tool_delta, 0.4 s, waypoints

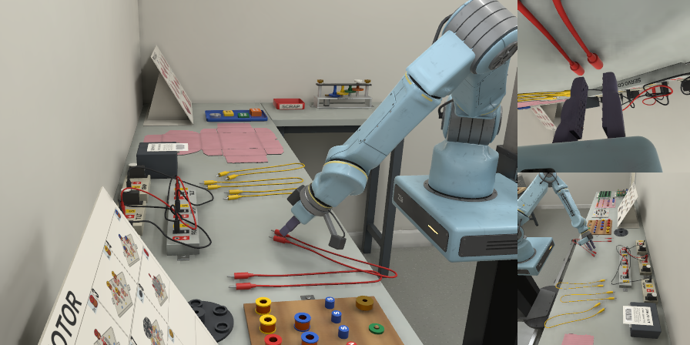R 69 472 998, -53 79 32, -52 -1 -85, 18. Base. Camera 511, 1 33 94, 100 -2 0

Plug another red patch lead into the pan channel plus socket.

R504498527499500498500 B500500500
